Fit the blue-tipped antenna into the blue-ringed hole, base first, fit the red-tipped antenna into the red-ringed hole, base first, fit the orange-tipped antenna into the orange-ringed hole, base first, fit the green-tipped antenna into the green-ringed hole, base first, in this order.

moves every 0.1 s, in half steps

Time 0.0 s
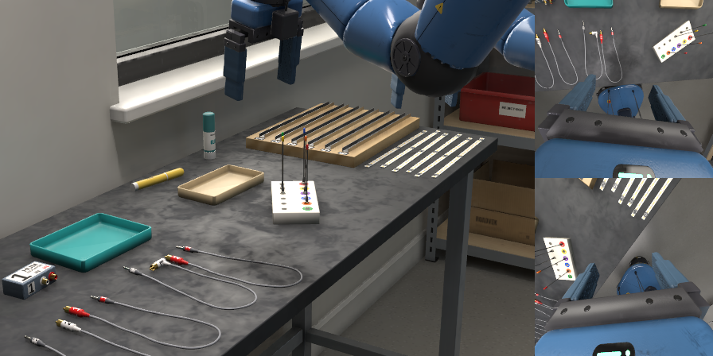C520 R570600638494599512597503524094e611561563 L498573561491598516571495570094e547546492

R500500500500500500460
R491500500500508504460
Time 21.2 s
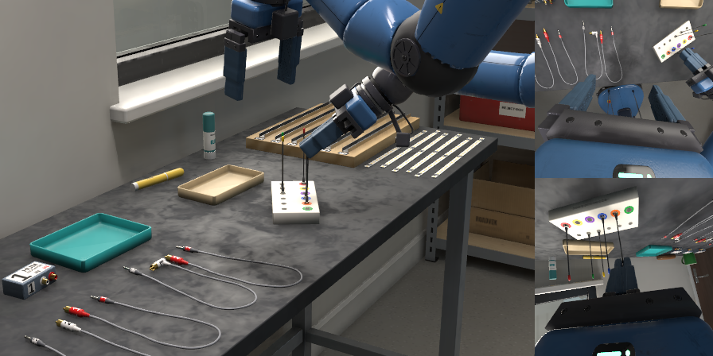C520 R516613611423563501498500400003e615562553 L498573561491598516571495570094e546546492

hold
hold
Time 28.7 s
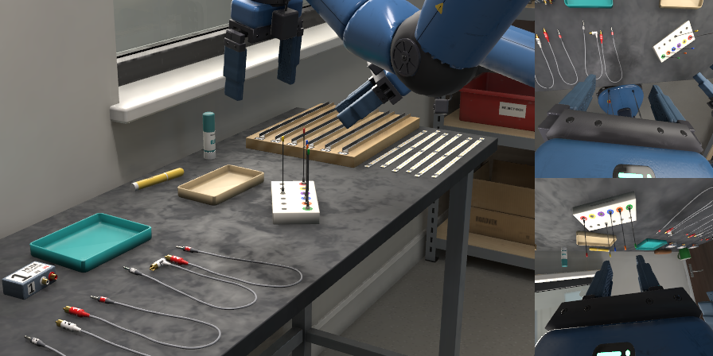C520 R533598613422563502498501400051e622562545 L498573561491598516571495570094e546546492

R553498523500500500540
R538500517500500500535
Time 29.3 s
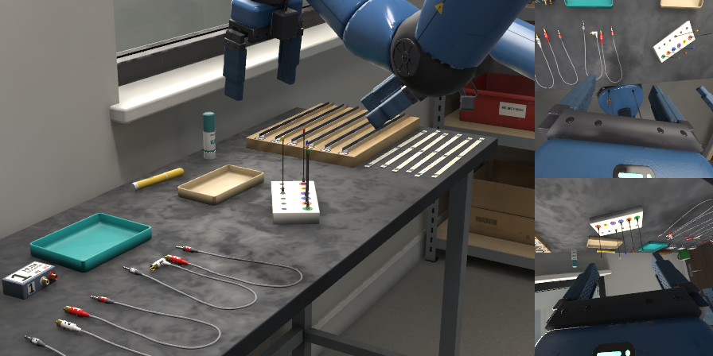C520 R543598618422563502498500400094e621562543 L498573561491598516571495570094e546546492

hold
hold
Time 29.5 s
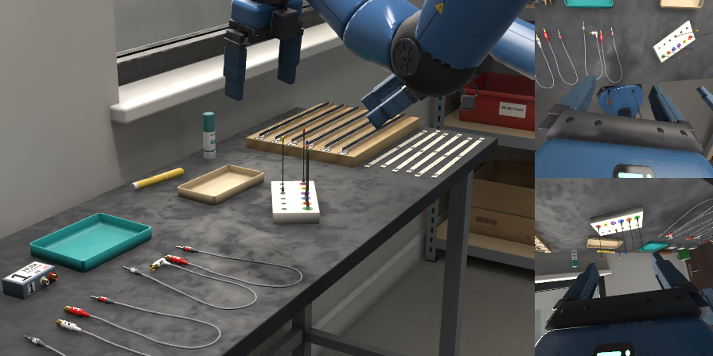C520 R543598618422563502498500400094e621562544 L498573561491598516571495570094e546546492

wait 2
R499500502
hold
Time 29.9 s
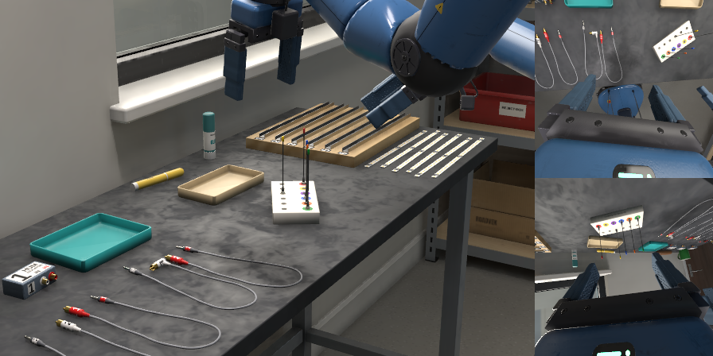C520 R543598618422563502498500400094e621562544 L498573561491598516571495570094e546546492

hold
hold
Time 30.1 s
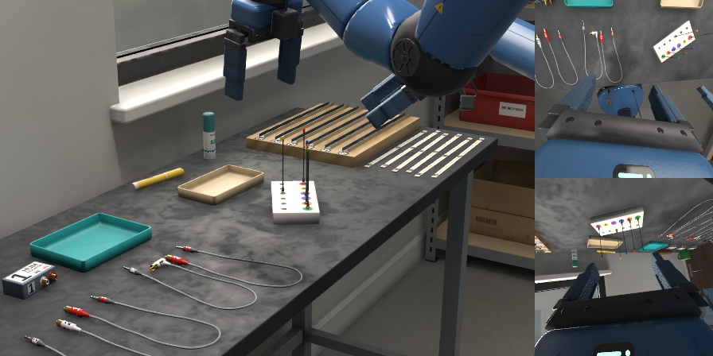C520 R543598618422563502498500400094e621562544 L498573561491598516571495570094e546546492

hold
hold
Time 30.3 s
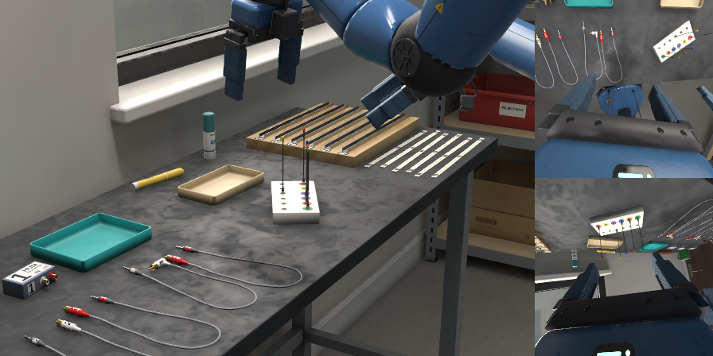C520 R543598618422563502498500400094e621562544 L498573561491598516571495570094e546546492

hold
hold
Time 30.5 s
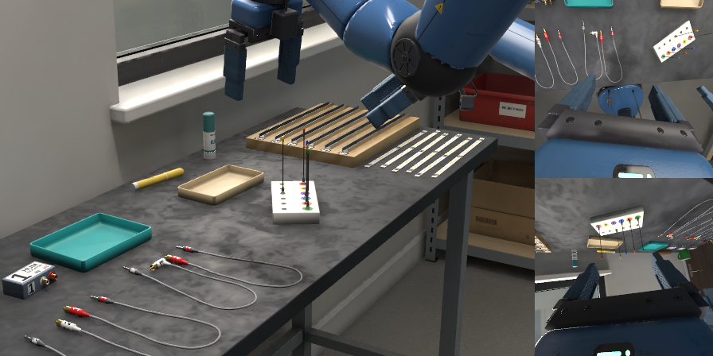C520 R543598618422563502498500400094e621562544 L498573561491598516571495570094e546546492

done
